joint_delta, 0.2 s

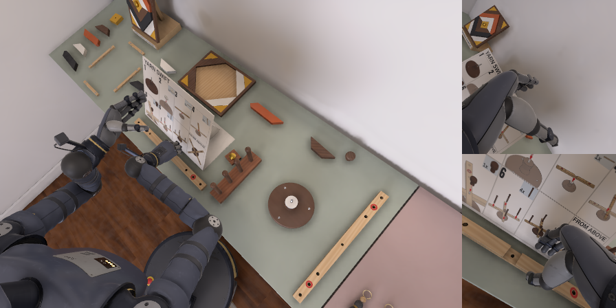R joints 43 -1 -67 91 2 -94 87, 524 104 72, 7 19 -98, 96 -30 1, 47, tips 15 16 125, 21 77 126, 4 78 125, -12 78 122, -27 79 109. L joints 38 13 -31 136 0 -82 117, 537 31 431, 59 -80 -9, -80 -60 3, 96, tips 15 12 123, 21 -106 124, 4 -106 125, -13 -107 122, -28 -104 102. Torso joints 702. Base. Camera 320 -431 1014, 28 28 -92, 36 -92 -17

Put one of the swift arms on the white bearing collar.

R500505489487503518511498t500502500i500498500m500499500r500498500l500498500 L499500500500499501500500 B500500500
